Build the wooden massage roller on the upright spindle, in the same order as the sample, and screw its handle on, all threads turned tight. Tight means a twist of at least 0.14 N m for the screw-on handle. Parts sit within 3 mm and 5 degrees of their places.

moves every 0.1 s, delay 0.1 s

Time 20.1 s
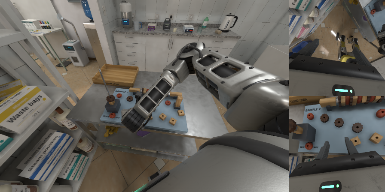C546 R492610329499574567600500501050e541537334 L411533261500600500590500544110e392485192 E474547

R551511493500519500500e525513499
R552511494500519500500e528511498
R552510494500520500500
R552510493500520499500
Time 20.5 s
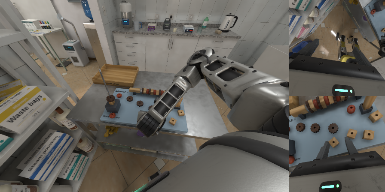C546 R517615326520574564595500470050e556543333 L411533261500600500590500544110e392485192 E474547

R551510493500519499500
R549509493500518500500
R542508494500516500500e528502492
R532506495500512500500e521499494
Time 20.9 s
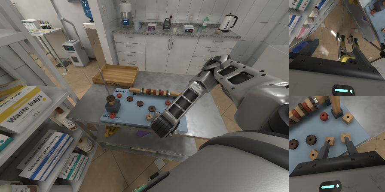C546 R535618323535574558586500448050e567546331 L411533262500600500590500544110e392485192 E474547

R517503497500507500500
R506501499
hold
hold
hold
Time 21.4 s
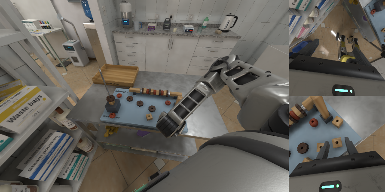C546 R541619322539574554581500441050e573545329 L411533261500600500590500544110e392485192 E474547

hold
hold
R499500501
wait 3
R500506502
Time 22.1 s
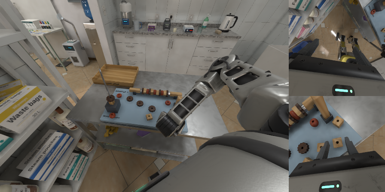C546 R541619323539574554581500441050e573545329 L411533261500600500590500544110e392485192 E474547

R501513505
R502517506
R502516504e502508497
R502511502e505508496
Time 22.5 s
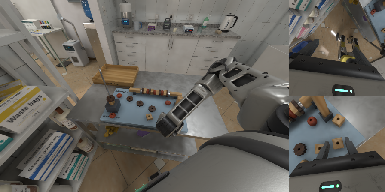C546 R542625325540574554581500441050e573548328 L411533261500600500590500544110e392485192 E474547

R501505501499500500500e506506496
Re504504497
hold
hold
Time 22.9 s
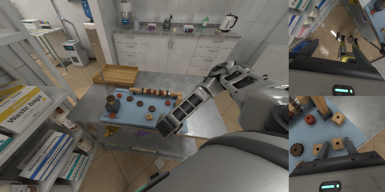C546 R542627325540574554581499441050e574550327 L411533261500600500590500544110e392485192 E474547

R500500500500500500472
hold
hold
hold
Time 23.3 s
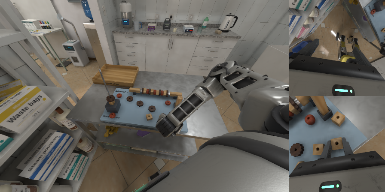C546 R542627325540574554581499441033e574550327 L411533261500600500590500544110e392485192 E474547

R500498500
R499487500500499500500
R495473501500498500500
R483462505500494500500
R471456508500489500500e489478509
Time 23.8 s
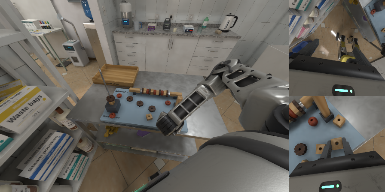C546 R540619325538575555582500443033e575545328 L411533262500600500590500544110e392485192 E474547

R464455510500486500500e483474511
R461456511501484500500
R459457512501484500500
R459458511500484500500e479467508
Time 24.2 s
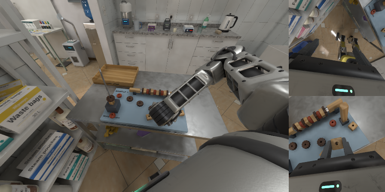C546 R527602329527574561591500459033e570537331 L411533262500600500590500544110e392485193 E474547

R459458511500484500500e479461505
R459458511500484500500e484463502
R459458511500484500500
R460458511500484500500
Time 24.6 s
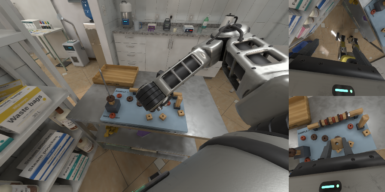C546 R507582334511574566599499484033e561519333 L411533261500600500590500544110e392485193 E474547

R459457512500484500500
R458458512500484501500
R456462512500483501500e489479496
R453466512500483500500
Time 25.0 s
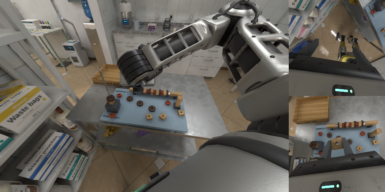C546 R490564339495575566600500508033e557510332 L411533262500600500590500544110e392485193 E474547

R449471513500483500500
R446477514500484501500
R445484515501484501500
R446489515501484500500
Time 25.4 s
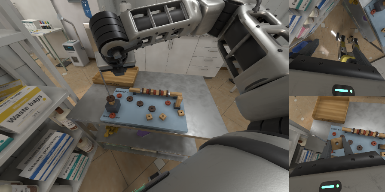C546 R468552345479575563595500531033e546507331 L411533262500600500590500544110e392485192 E474547

R453495513500486500500
R463500510500489501500
R480503506500494501500
R493502502
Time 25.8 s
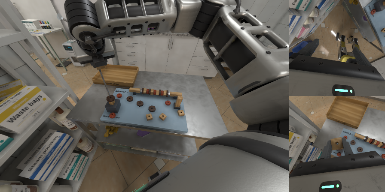C546 R451550349469575559588500547033e539508331 L411533261500600500590500544110e392485192 E474547

hold
hold
R501501500
hold
R502501500
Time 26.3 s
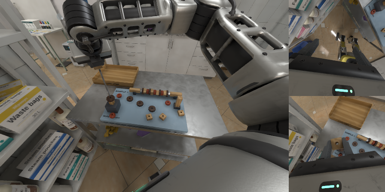C546 R449551350467575558587500549033e538509331 L411533261500600500590500544110e392485192 E474547

hold
hold
hold
R500503500
R500506501
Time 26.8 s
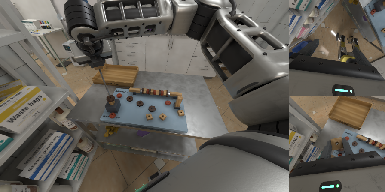C546 R449551350468575558587500549033e538509331 L411533261500600500590500544110e392485192 E474547

R501509501
R501513500
R500522500
R499532500
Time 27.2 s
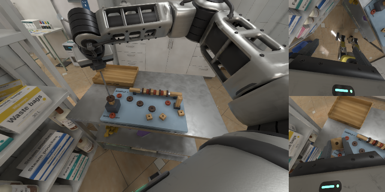C546 R450555350468575558587500549033e538511332 L411533261500600500590500544110e392485192 E474547

R500542500
R501555499
R501559500
R501559500
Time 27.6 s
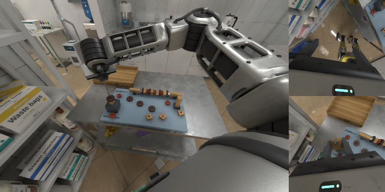C546 R449572350467574559587500549033e537521334 L411533262500600500590500544110e391485193 E474547

R501559500e493529501
R502557500e493527499
R502548499e493523498
R502537499
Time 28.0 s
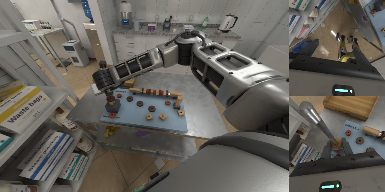C546 R449592350467574559587500549033e534532334 L411533262500600500590500544110e391485193 E474547

R501523499
R501515500499500498514
hold
R500499500500500500500
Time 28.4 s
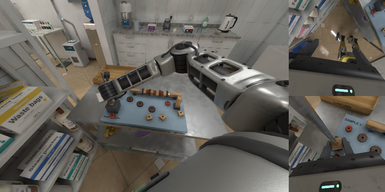C546 R450601350468575558587500549047e534536333 L411534261500600500590500544110e391486192 E474547

hold
R501499498
R506499489
R511499479500501500500
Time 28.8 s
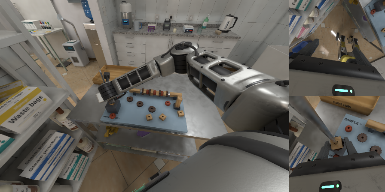C546 R450601349468575558587500549047e534536333 L411534261500600500590500544110e391485192 E474547

R513500475500506500500
R512502477500511500500
R507505484500515500500e483506496
R502508491500518500500
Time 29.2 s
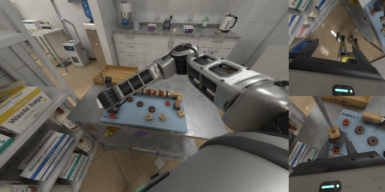C546 R455601339474575561592500539047e531538332 L411534261500600500590500544110e391486193 E474547

R498511495500519500500
R496515494500519500507
R495525492500518500500
R493533490500516500500
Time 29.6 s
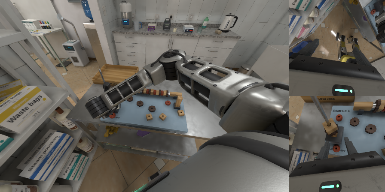C546 R454606337492574566599500512054e520544327 L411533261500600500590500544110e392485192 E474547

R492534490501511500500
R493529491501505500500
R496517494500501500500
R499506498
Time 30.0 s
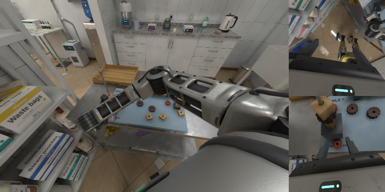C546 R452618333501574567600500499054e514552322 L411533262500600500590500544110e392485193 E474547

hold
hold
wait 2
R499499500
hold
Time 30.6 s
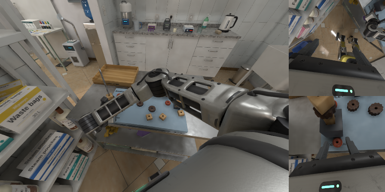C546 R451620333501574567600500499054e513553321 L411533261500600500590500544110e392485192 E474547

hold
hold
R499506502
R498513503
R499517504
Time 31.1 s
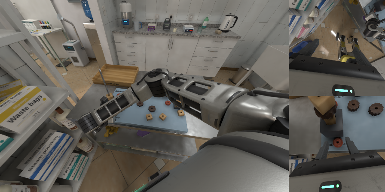C546 R451620333501574567600500499054e513553321 L411533262500600500590500544110e392485193 E474547

R500517504
R500512503
R500505501
hold
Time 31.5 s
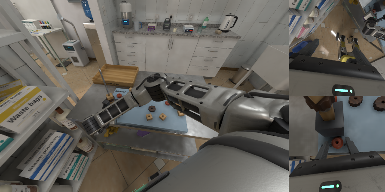C546 R451627334501574567600500499054e512557319 L411533261500600500590500544110e392485192 E474547

R500500500500500500472
hold
hold
hold
